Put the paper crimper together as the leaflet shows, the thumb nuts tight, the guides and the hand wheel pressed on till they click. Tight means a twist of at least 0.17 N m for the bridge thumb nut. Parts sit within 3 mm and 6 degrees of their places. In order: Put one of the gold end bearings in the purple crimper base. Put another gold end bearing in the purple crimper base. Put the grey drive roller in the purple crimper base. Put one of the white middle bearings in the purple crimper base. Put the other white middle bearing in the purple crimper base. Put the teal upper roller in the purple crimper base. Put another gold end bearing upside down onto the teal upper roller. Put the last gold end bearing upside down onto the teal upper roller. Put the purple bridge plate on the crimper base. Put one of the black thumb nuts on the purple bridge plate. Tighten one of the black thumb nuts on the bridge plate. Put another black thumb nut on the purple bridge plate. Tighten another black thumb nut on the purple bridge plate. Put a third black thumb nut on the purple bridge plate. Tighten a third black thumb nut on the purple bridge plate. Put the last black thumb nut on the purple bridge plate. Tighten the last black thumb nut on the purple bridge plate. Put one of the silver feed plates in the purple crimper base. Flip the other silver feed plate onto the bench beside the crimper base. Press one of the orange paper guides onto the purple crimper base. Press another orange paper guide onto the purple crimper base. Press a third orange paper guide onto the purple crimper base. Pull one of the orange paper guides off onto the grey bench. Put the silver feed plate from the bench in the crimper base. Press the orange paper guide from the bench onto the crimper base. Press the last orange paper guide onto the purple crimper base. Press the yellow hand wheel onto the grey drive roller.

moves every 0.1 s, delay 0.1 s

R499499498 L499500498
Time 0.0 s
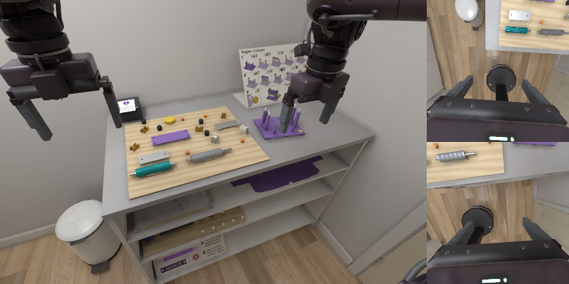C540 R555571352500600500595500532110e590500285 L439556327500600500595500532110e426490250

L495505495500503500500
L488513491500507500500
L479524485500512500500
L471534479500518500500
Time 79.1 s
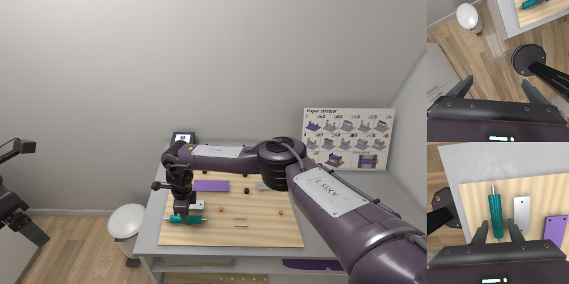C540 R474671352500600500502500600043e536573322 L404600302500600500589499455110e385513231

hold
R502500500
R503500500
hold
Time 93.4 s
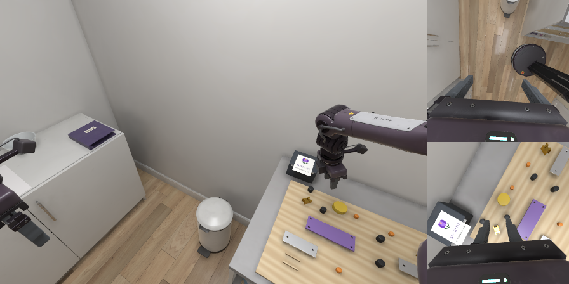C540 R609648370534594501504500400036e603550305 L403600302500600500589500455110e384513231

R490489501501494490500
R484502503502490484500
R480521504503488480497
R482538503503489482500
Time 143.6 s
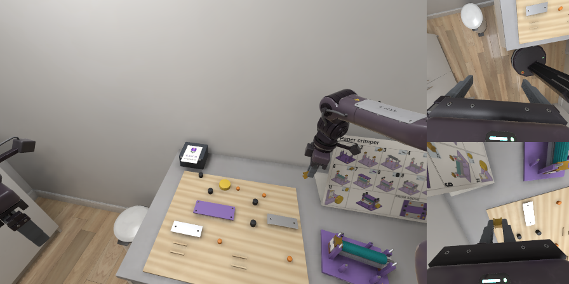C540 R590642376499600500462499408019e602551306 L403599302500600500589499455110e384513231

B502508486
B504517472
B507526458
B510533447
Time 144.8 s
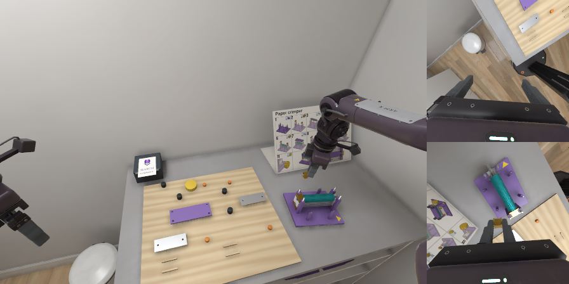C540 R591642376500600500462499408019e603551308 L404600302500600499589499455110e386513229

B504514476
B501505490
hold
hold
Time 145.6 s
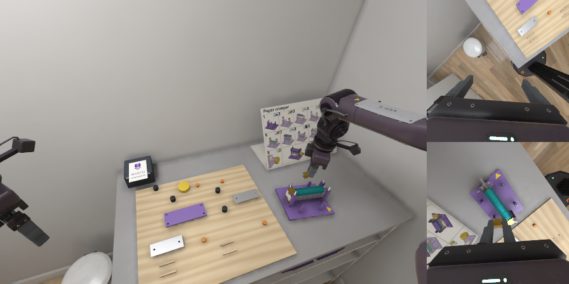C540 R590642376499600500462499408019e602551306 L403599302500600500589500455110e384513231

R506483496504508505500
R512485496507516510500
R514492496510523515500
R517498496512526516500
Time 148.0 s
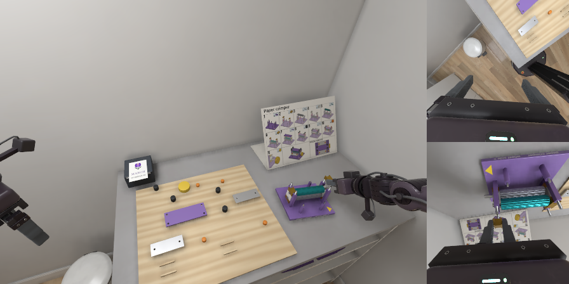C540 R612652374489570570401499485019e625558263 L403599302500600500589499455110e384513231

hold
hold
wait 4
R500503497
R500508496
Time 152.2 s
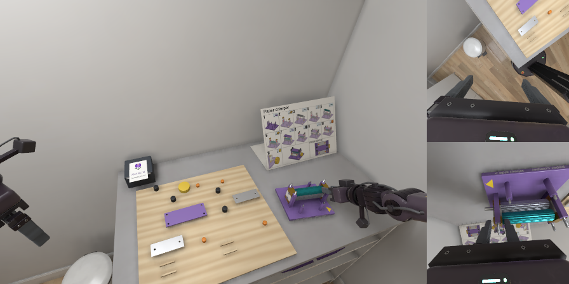C540 R612661373489571570401500485029e623557271 L403600302500600500589499455110e384513231

R487459497498504501500
R473465496495508501505
R457483494493512501500
R446498493491515501509
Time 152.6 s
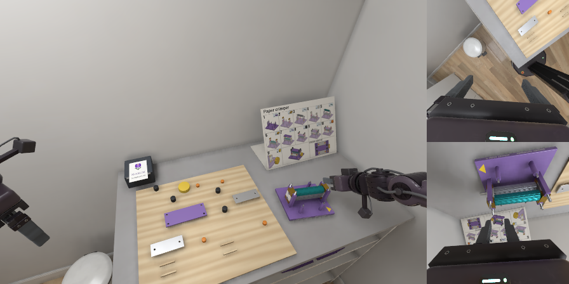C540 R606646373493573568400498491029e625555262 L403600302500600500589500455110e384513232

R443502494490517502500
R443501493490517502504
R444500492491517501500
R444501491491517501503
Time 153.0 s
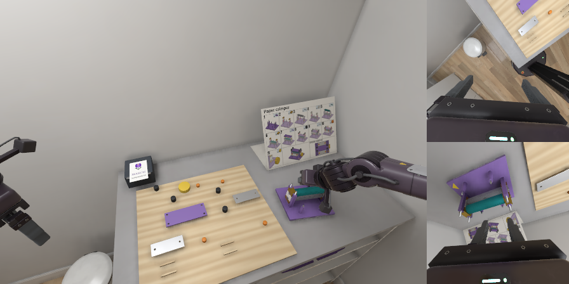C540 R583646370506582557401496516042e622556276 L403600302500600499589499455110e384513232

R443502490491516502500
R443504491490517502504
R442506491490517502500
R441507490490517503504e443506550
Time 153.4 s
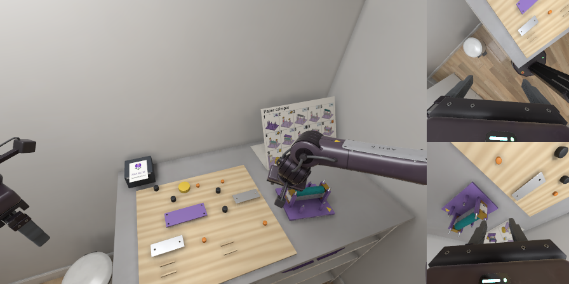C540 R558647367516589543408497540049e607558301 L403600302500600500589500455110e384513231

R441508490491517504500e441497543
R442509490493516506504e441489534
R443510491494516507500e442486527
R444511492494516507504e445495520
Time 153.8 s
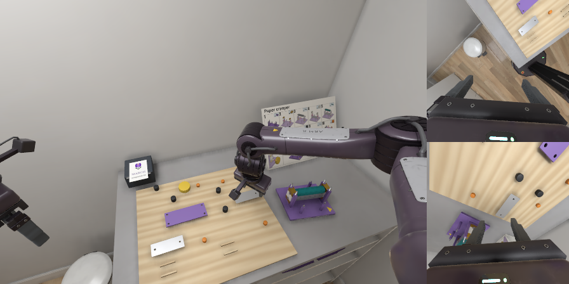C540 R533651363518595526421498562057e584557319 L404599302500600500589499455110e385513231

R444512492494516507500
R444514492494516508504
R444515492495516508500
R444515492495516507504
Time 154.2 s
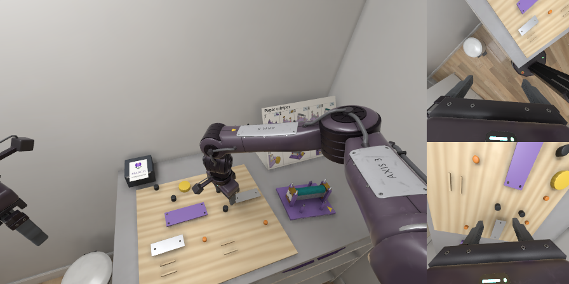C540 R508656360513598514439497580065e562558325 L404599302500600500589499455110e385512231

R444515492494516507500
R445516492495515508503
R449519493496514507500
R463522495497510505500
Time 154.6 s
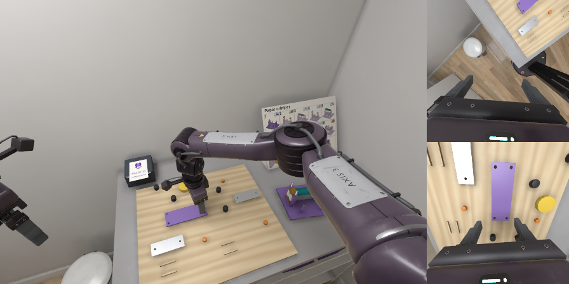C540 R483663357504600503461499592072e542567324 L404599302500600500589499455110e385512230

R484524497499505503500e473514490
R499519499
R504509500
hold
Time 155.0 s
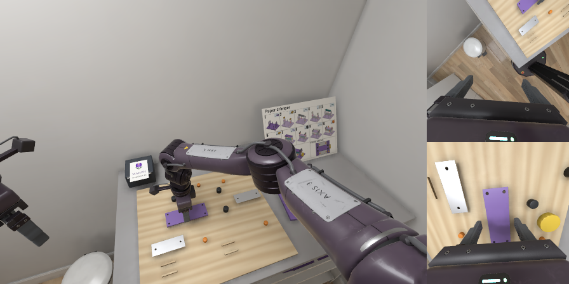C540 R473674356500600500470500595072e531574320 L404600302501600500589499455110e386513231

hold
hold
hold
hold
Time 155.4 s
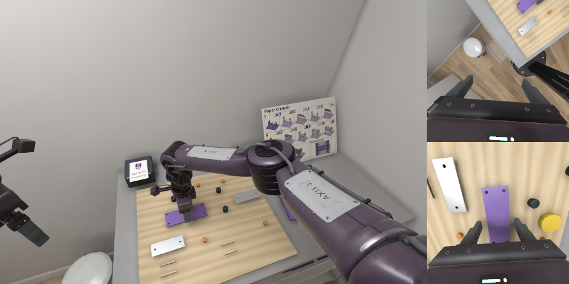C540 R473674356500600500470500595072e531574320 L404599302501600500589499455110e385513231

R503499499
hold
hold
hold
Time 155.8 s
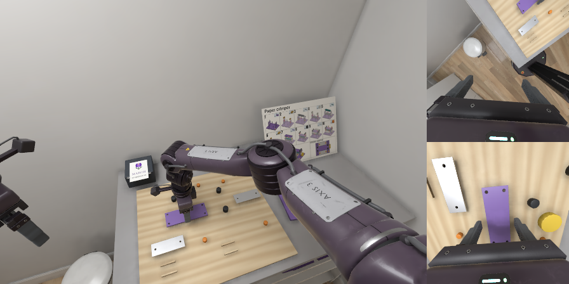C540 R473674356500600500470500595072e531574320 L404599302501600500589499455110e385513231

hold
R502507499499499500500
R503513500
R503515500
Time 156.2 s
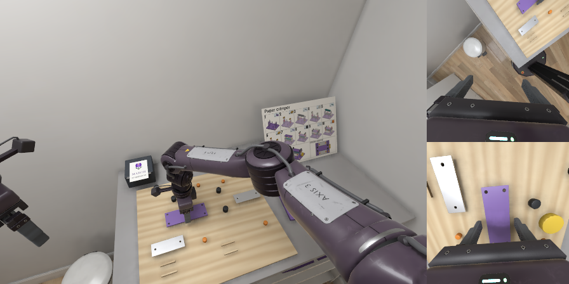C540 R474677356500600499469501595072e530575320 L404599302501600500589499455110e385513231

R502512499
R502507498
hold
R502499499
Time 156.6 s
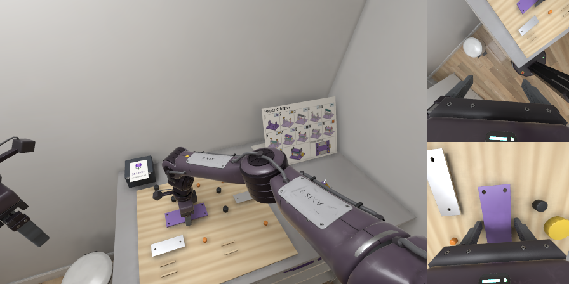C540 R474681356500600499469501595072e528578318 L404599302501600500589499455110e385513231

R502499499501500500479
hold
hold
hold
hold
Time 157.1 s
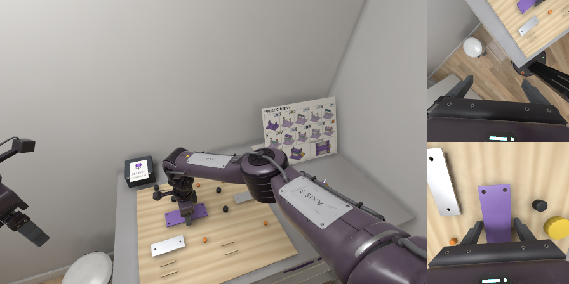C540 R474681357500600500469500595068e528578318 L404599302501600500589499455110e385513231

hold
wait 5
R503499498
hold
hold
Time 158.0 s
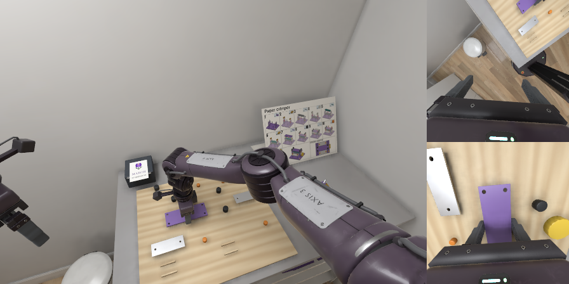C540 R474681356500600500469500595057e529578318 L404599302501600500589499455110e385513231

hold
R502485499
R504471499
R516461501
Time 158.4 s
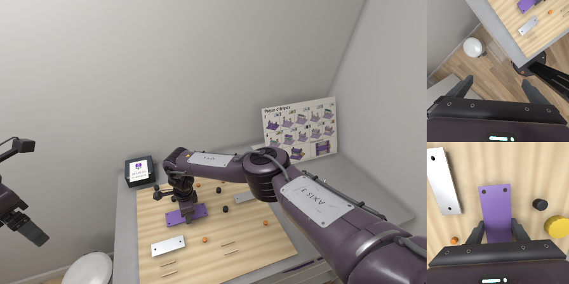C540 R474679356500600500469500595057e530577319 L404600302501600500589499455110e385513231

R531458502499501500500
R545465505499502500500
R554476507499502500500
R558482507500502500500e549485502
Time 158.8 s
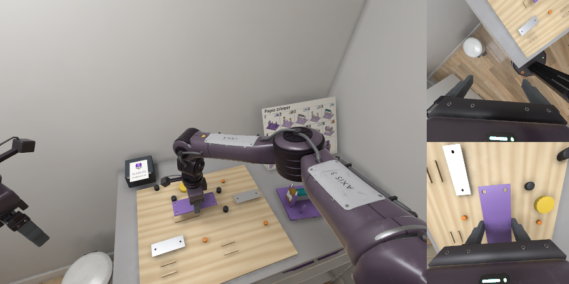C540 R486663358500600500470500596057e547568325 L404599302501600500589499455110e385513231

R557482507500502500500
R557482506499503500500
R557483507e540485492
R558485508500502500500e538481489
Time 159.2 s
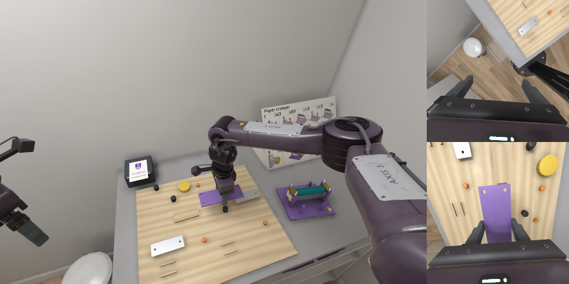C540 R510655361500600500474500597057e569562324 L404599302501600500589499455110e385513230

R558487507500503500500
R558489507
R558491507500502500500
R558492507500503500500
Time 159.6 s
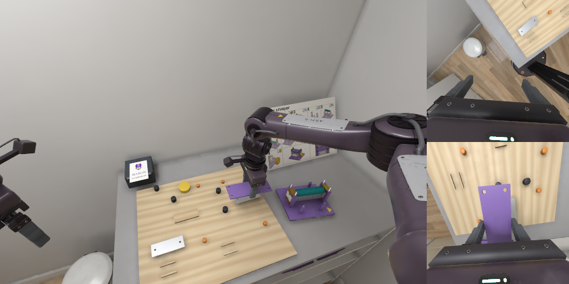C540 R536651365500600499477501597057e587557317 L404600302501600500589499455110e384513231

R558493507
R558495507501502499500
R558498507501503499500
R558499507500503500500
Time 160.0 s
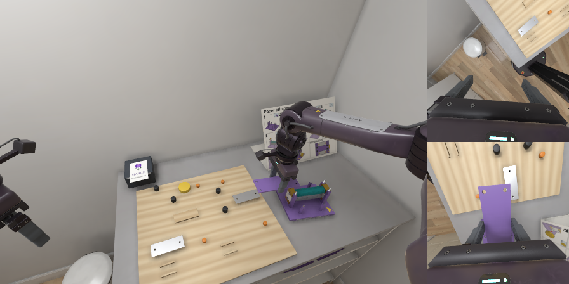C540 R561648369499600500480500598057e599556309 L404600302500600500589499455110e384513231

R558499507500502500500e509497492
R556502507500502499500
R551505506500502499500
R532514503
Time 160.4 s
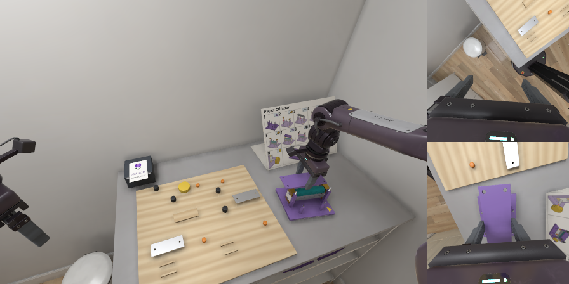C540 R587648373499600499484500599057e604555305 L403600302500600500589499455110e384513231

R512520500501501500500
R501514499
hold
hold
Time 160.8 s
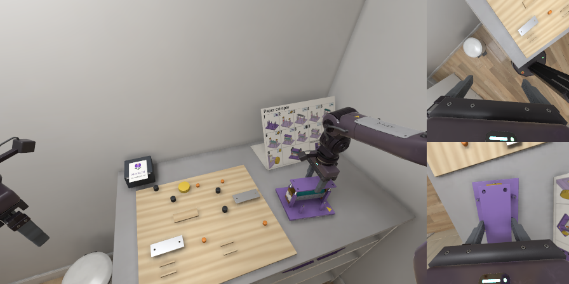C540 R596656374499600500485500599057e603557305 L403600302500600500589500455110e384513231

hold
hold
hold
R498499499
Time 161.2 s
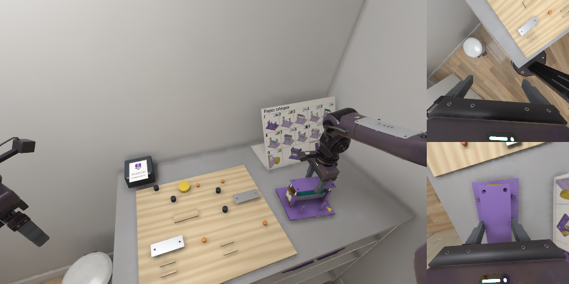C540 R596656374499600500485500599057e603557305 L403600302500600500589500455110e384513231

R496498499
hold
R498498498
hold
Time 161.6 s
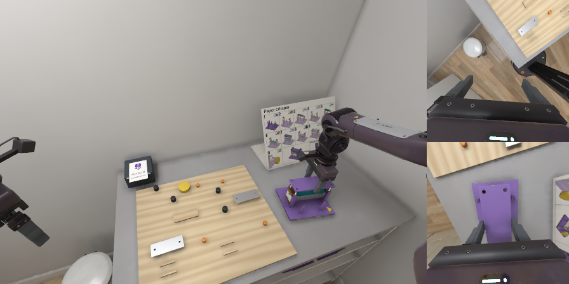C540 R595656374499600500485500599057e603557305 L403600302500600500589499455110e384513231

hold
hold
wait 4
R500499497
R500501496
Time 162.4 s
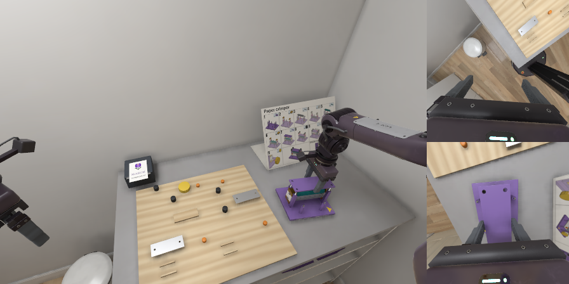C540 R595656374499600500485500599057e603558305 L403600302500600500589499455110e384513231

hold
R499500498
hold
R499500499
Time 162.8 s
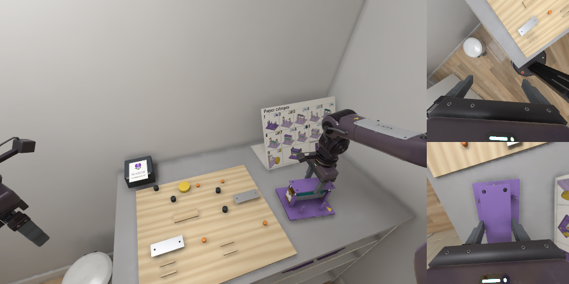C540 R595657373499600500485500599057e603558305 L403600302500600500589500455110e384513231

R499501499
R499503498
hold
R500499498
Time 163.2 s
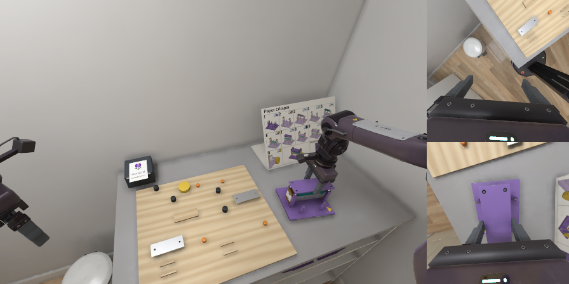C540 R595658373499600500485500599057e603558305 L403600302500600500589499455110e384513231

hold
hold
R499501498
R499504498
R499507498
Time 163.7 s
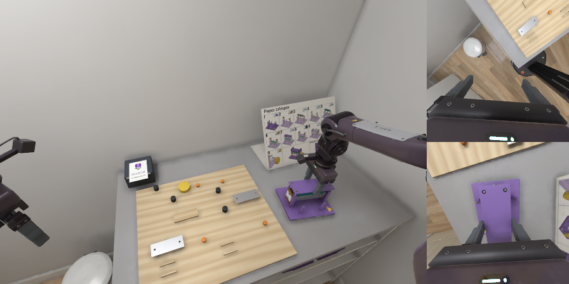C540 R595659373499600500485500599057e603559305 L403600302500600500589499455110e384513231

R500507499
hold
R499500498
hold
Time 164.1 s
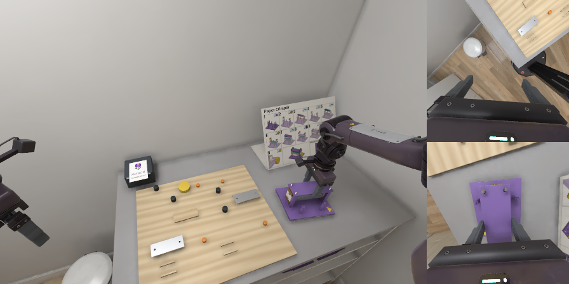C540 R595662373499600500485500599057e602560306 L403600302500600500589499455110e384513231

hold
R499498498500499500510
hold
R499499498500500500500
hold
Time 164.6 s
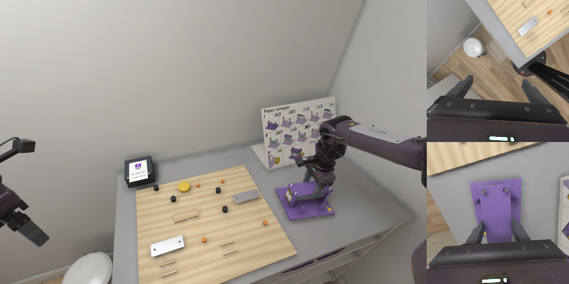C540 R595662373500600500485500599057e602560306 L403600302500600500589499455110e384513231

hold
hold
R500496499
R499484499
